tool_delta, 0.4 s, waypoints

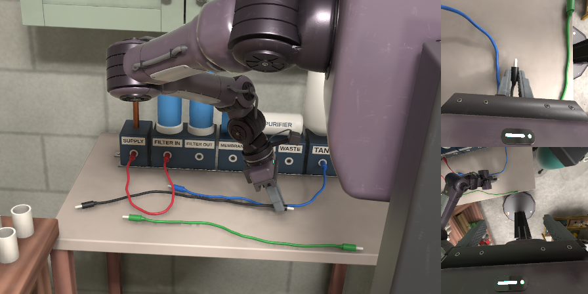R 293 98 956, 0 100 0, 99 0 -14, 110. L 163 656 1045, 42 91 -6, -15 0 -99, 13. Base. Camera 686, 2 44 90, 100 -4 0

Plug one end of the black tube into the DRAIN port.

R499500500 L552489478512500473487 B500500500
